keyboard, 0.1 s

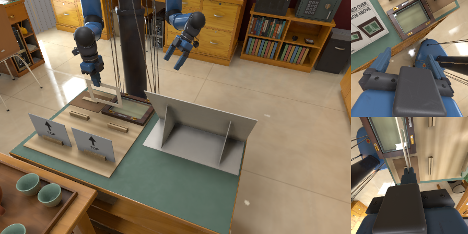R -329 601 893, 3 100 6, -35 6 -94, 1. L 8 550 1022, -49 83 -27, -49 0 87, 94. Base. Camera 772, 3 66 75, 100 -5 0

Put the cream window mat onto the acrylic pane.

R> d21 f1 w8 i1 x1
